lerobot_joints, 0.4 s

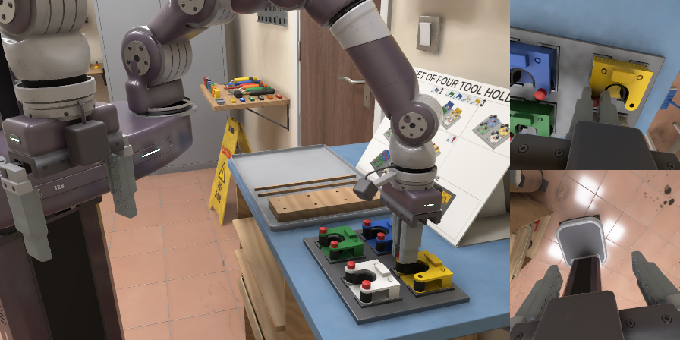R joints -7 -7 25 125 0 36 7, 312 -159 229, 0 0 -100, 0 -100 0, 94. L joints 8 52 18 73 0 35 42, 531 252 50, 1 0 -100, 76 -65 0, 11. Torso joints 782. Base. Camera 706 -377 444, -56 74 -37, 81 59 -4
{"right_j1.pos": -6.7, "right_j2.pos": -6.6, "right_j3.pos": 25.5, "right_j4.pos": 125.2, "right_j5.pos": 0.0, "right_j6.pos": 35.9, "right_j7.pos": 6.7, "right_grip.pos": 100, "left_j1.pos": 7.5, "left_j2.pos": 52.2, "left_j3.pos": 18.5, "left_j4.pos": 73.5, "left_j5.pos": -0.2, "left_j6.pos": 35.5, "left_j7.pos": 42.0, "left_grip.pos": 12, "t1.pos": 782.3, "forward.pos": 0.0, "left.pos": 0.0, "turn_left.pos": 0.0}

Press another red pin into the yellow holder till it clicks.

{"right_j1.pos": -6.7, "right_j2.pos": -6.7, "right_j3.pos": 25.4, "right_j4.pos": 125.3, "right_j5.pos": 0.0, "right_j6.pos": 36.0, "right_j7.pos": 6.7, "right_grip.pos": 100, "left_j1.pos": 7.6, "left_j2.pos": 52.0, "left_j3.pos": 18.6, "left_j4.pos": 73.7, "left_j5.pos": -0.3, "left_j6.pos": 35.3, "left_j7.pos": 42.0, "left_grip.pos": 26, "t1.pos": 782.1, "forward.pos": 0.0, "left.pos": 0.0, "turn_left.pos": 0.0}
